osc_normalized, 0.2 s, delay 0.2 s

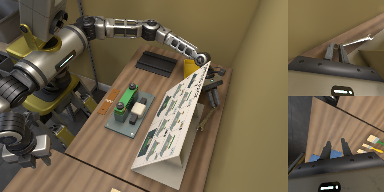R 287 -353 166, 0 0 -100, 77 64 0, 32. L 706 246 38, 59 -46 -67, -62 -79 0, 18. Base. Camera 677 -447 823, -27 57 -78, 89 46 2

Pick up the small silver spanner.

[0.000, 0.000, 0.000, 0.000, 0.000, 0.000, 0.41, -0.049, 0.206, 0.062, 0.002, 0.004, 0.030, 1.00, 0.000, 0.000, 0.000]
